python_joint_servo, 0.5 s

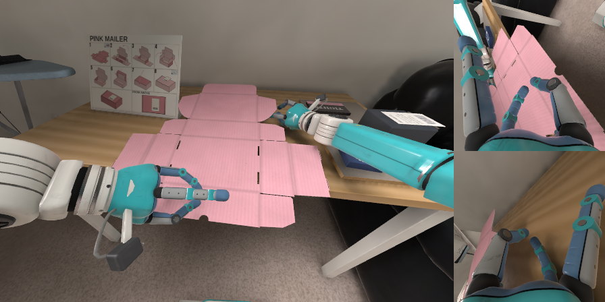R joints 36 13 -20 50 -56 7 -95, 698 -175 787, 91 38 -19, -21 2 -98, 7, tips 0 -10 123, 95 0 109, 0 10 123, -96 0 109. L joints 23 50 -64 127 25 -33 67, 322 68 793, 35 -74 -57, -85 1 -53, 8, tips 0 11 123, 92 0 112, 0 -11 123, -96 0 109. Torso joints 432. Base. Head 2 40. Camera 162 3 1035, 77 3 -64, 4 -100 0
right.servo_j([0.623, 0.225, -0.348, 0.866, -0.986, 0.115, -1.661])
right.gripper.move(0.007)
right.move_thumb(0.000, -0.010, 0.123)
right.move_index(0.095, 0.000, 0.109)
right.move_middle(0.000, 0.010, 0.123)
right.move_ring(-0.096, 0.000, 0.109)
left.servo_j([0.405, 0.871, -1.119, 2.212, 0.442, -0.582, 1.163])
left.gripper.move(0.008)
left.move_thumb(0.000, 0.011, 0.123)
left.move_index(0.092, 0.000, 0.112)
left.move_middle(0.000, -0.011, 0.123)
left.move_ring(-0.096, 0.000, 0.109)
torso.move(0.432)
base.move(0.000, 0.000, 0.000)
head.move(0.036, 0.695)

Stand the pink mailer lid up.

right.servo_j([0.622, 0.230, -0.357, 0.870, -0.979, 0.110, -1.645])
right.gripper.move(0.008)
right.move_index(0.097, 0.000, 0.108)
right.move_middle(0.000, 0.011, 0.123)
left.servo_j([0.735, 0.788, -1.337, 1.990, 0.615, -0.136, 0.939])
left.move_thumb(0.000, 0.011, 0.124)
left.move_index(0.096, 0.000, 0.108)
left.move_ring(-0.096, 0.000, 0.108)
